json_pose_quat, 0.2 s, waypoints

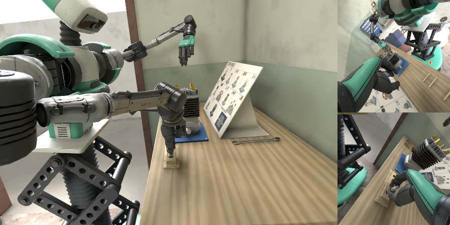R 348 -123 49, 0 0 -100, 0 100 0, 13, tips 15 33 123, 24 63 125, 6 60 124, -10 42 56, -21 41 51. L 442 345 282, 0 0 -100, 34 94 0, 20, tips 15 -30 124, 24 -65 126, 7 -64 125, -10 -40 66, -21 -39 59. Base. Camera 374 -680 347, -4 95 -30, 100 1 -9
{"right": {"position": [0.348, -0.123, 0.049], "rotation": [0.001, -0.002, 1.000, 0.000], "gripper": 0.013, "thumb": [0.015, 0.033, 0.123], "index": [0.024, 0.063, 0.125], "middle": [0.006, 0.060, 0.124], "ring": [-0.010, 0.042, 0.056], "little": [-0.021, 0.041, 0.051]}, "left": {"position": [0.442, 0.345, 0.282], "rotation": [0.000, 0.170, 0.985, -0.002], "gripper": 0.020, "thumb": [0.015, -0.030, 0.124], "index": [0.024, -0.065, 0.126], "middle": [0.007, -0.064, 0.125], "ring": [-0.010, -0.040, 0.066], "little": [-0.021, -0.039, 0.059]}, "base": [0.000, 0.000, 0.000]}

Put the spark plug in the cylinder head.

{"right": {"position": [0.348, -0.122, 0.067], "gripper": 0.000, "thumb": [0.018, 0.049, 0.118], "index": [0.022, 0.052, 0.121], "middle": [0.006, 0.055, 0.122], "ring": [-0.011, 0.042, 0.056]}, "left": {"thumb": [0.015, -0.030, 0.125]}}
